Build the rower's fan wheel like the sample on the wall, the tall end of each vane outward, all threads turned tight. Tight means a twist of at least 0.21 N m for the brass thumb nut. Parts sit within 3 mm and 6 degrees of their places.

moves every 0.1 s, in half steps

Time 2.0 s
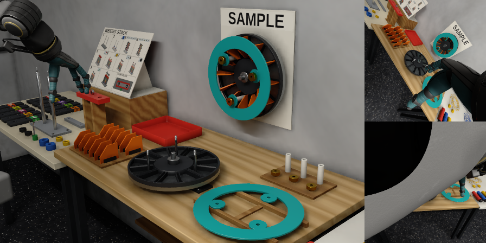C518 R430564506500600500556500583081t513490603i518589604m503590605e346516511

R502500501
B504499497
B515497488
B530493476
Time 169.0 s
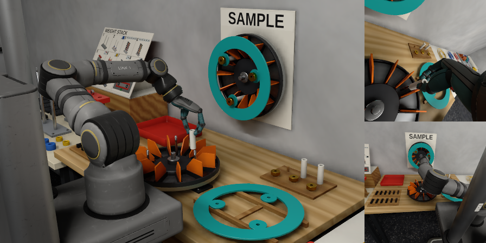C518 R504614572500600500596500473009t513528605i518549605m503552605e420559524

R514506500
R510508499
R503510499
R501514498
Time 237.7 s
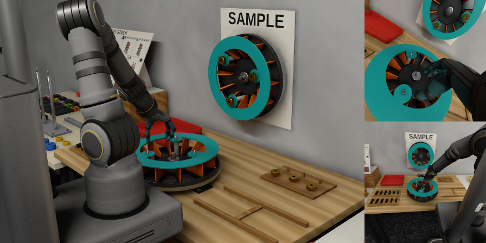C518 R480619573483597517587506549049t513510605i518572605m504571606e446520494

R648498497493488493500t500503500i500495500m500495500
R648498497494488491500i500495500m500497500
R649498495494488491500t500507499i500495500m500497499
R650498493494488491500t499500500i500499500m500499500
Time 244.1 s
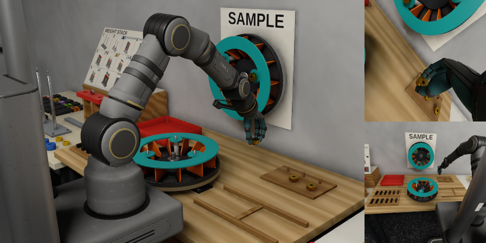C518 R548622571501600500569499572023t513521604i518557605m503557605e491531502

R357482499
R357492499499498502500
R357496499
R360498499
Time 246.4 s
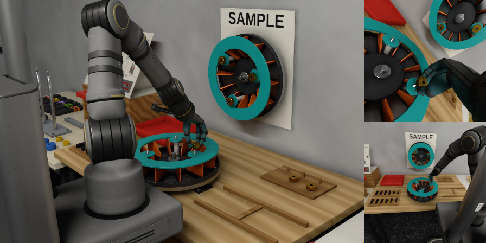C518 R505624571500600500569500573023t513521604i518557605m503557605e457522504

R500512500
R503514499
R503514499
R501510498
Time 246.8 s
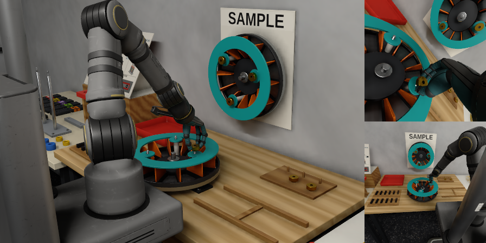C518 R505626571500600500569500573023t513521604i518557605m503557605e457523506

R500506500
R501504498
hold
hold
R503502499
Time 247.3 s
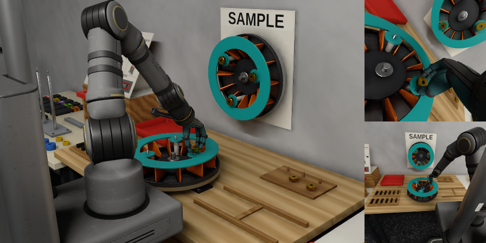C518 R505627571500600500569500573023t513521604i518557605m503557605e456524507

hold
Rt500510498
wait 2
R507498500t500506499i500497500m500498500
R509496504t500501500i500501500m500501500
R510496518t500499500
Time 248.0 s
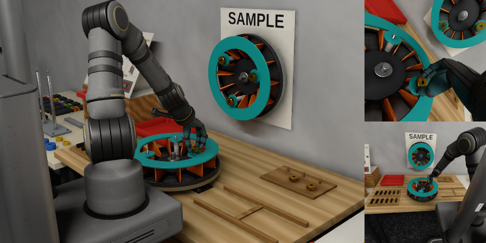C518 R505627571500600500569500573025t513519605i518557605m503557605e457524507

R508496532t500499500i500502500m500502500
R512498544t500500499i500503500m500503500
R518498545t500503499i500504500m500504500
R530498541t500500499i500509500m500509500
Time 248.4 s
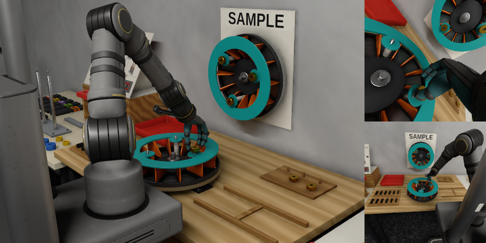C518 R507627578500600499569501573039t515509605i518560605m503561605e459525509

R541498529t498499499i500511500m500511500
R544498510
R540498493t495500500
R531500478t491502500
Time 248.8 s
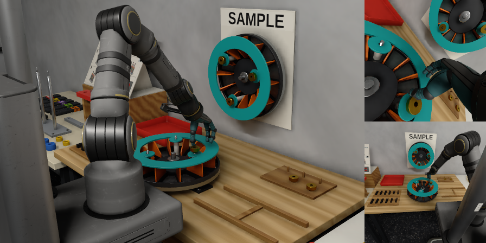C518 R512627580500600500569500572048t521510604i518570605m503570605e463527511

R524500468t489500500
R507502464t487496500
R493502464500498500500t489492500
R480502472t493490500
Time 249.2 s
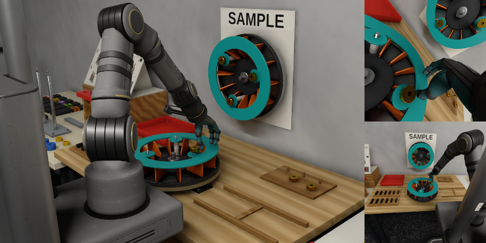C518 R514627575500600500569500573045t507513604i518570605m503571605e465525509

R472500484t498489500
R471498497t502492500
R473498509t504495500
R481498518t506498500
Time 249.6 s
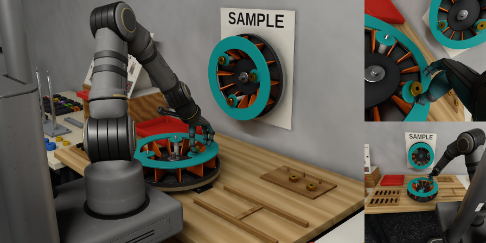C518 R509627574500600500568500573056t506502604i518570605m503571605e461525508

R488500526t507501500
R499500531t508504501
R511500531t508506501
R524500525t506509500
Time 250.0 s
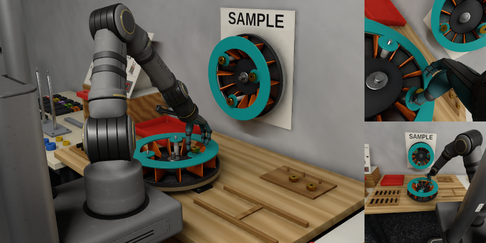C518 R508627578500600500568500573059t516499604i518570605m503571605e460526510

R533500515t502511500
R536500500t498512500
R535500487t495510500
R526500474t493508500
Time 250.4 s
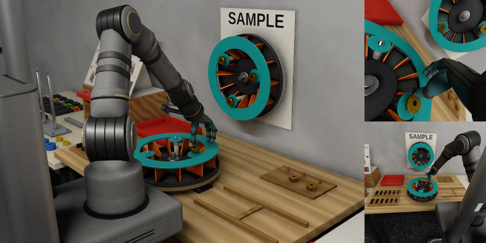C518 R512627580500600500569500573048t522510604i518570605m503571605e464527511

R518502466
R501502465t490498500
R490502467t489493501
R479502477t490489501
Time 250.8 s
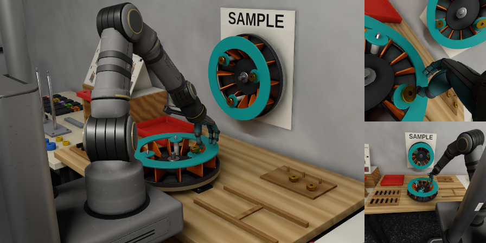C518 R514627575500600500569500573038t510520603i518570605m503571605e464525509

R471502486t494485501
R470502502t499484501
R472502513t504486500
R482500524t507491500
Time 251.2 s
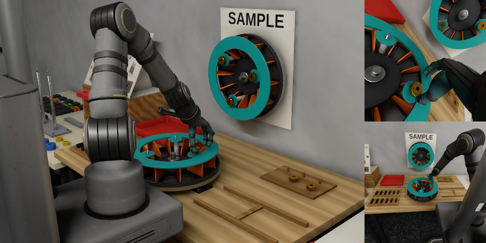C518 R509627574500600500568500573055t503503603i518570605m503571605e461525509

R492500531t510496501
R506500530t511501501
R517500528t511506501
R528500519t507509501
